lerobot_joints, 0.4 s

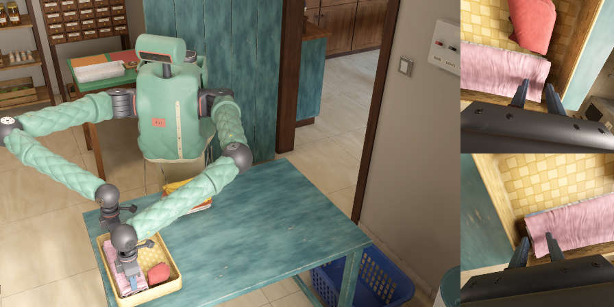R joints 104 41 -112 110 -85 74 -50, 736 -147 57, 0 1 -100, 90 44 0, 34. L joints 96 12 -105 65 100 -79 -13, 954 -40 57, 0 0 -100, 90 43 0, 34. Torso joints 566. Base. Camera 2047 321 1282, -84 -2 -54, -1 100 -1
{"right_j1.pos": 103.9, "right_j2.pos": 40.9, "right_j3.pos": -112.2, "right_j4.pos": 109.6, "right_j5.pos": -84.9, "right_j6.pos": 73.8, "right_j7.pos": -49.9, "right_grip.pos": 31, "left_j1.pos": 95.5, "left_j2.pos": 12.3, "left_j3.pos": -105.0, "left_j4.pos": 65.1, "left_j5.pos": 100.4, "left_j6.pos": -79.5, "left_j7.pos": -13.3, "left_grip.pos": 31, "t1.pos": 565.6, "forward.pos": 0.0, "left.pos": 0.0, "turn_left.pos": 0.0}

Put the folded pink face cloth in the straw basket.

{"right_j1.pos": 106.1, "right_j2.pos": 41.3, "right_j3.pos": -110.1, "right_j4.pos": 109.6, "right_j5.pos": -82.2, "right_j6.pos": 76.8, "right_j7.pos": -50.5, "right_grip.pos": 31, "left_j1.pos": 97.4, "left_j2.pos": 12.6, "left_j3.pos": -103.1, "left_j4.pos": 65.5, "left_j5.pos": 101.0, "left_j6.pos": -82.4, "left_j7.pos": -13.2, "left_grip.pos": 32, "t1.pos": 565.2, "forward.pos": 0.0, "left.pos": 0.0, "turn_left.pos": 0.0}
